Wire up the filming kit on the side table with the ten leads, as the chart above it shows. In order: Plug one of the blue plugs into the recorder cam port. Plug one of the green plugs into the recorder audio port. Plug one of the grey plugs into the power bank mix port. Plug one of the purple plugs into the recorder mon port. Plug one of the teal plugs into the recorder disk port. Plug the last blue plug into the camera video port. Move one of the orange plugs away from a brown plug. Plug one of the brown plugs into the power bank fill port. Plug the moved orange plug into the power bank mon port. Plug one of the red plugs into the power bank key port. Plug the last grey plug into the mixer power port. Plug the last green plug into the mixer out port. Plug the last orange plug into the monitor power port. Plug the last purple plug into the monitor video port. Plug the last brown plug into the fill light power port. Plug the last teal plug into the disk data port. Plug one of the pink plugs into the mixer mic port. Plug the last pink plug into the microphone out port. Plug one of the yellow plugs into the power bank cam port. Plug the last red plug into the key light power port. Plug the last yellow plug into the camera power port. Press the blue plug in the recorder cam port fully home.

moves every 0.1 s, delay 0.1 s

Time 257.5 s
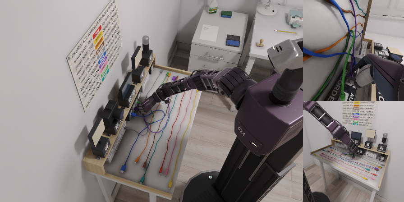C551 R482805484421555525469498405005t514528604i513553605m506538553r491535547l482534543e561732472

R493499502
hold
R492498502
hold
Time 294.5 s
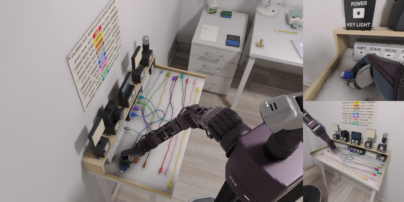C551 R466813399474576441409501542009t513524604i513556605m506536562r491534555l482533550e548736422

Rt499504500i500495500
Rt500503499i500497499
Rt501512496i502488496m500500498r500500498l501500499
Rt502520492i503480492m500500497l501500498
Rt502522491i504478491r500500497
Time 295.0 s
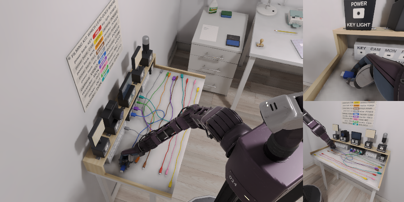C551 R466814399474576441409501542007t514526604i513554605m506536561r491534554l482533549e548736422

Ri503478491m500500497l500500498
Rt501517494i498481492m500500497r500500498l500500498
Rt503517494i489482492r500500498l502498500
Rt506516494i492482492l502498500
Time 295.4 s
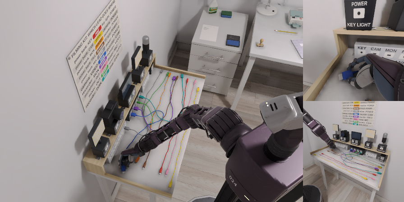C551 R466813399474576441409501542004t511528603i519554605m506536558r491533552l482533547e548736422

Rt505517494i503478491
Rt502519493i504478491l501499501
Rt499519493i498480492l501499501
Rt501518493i490483493
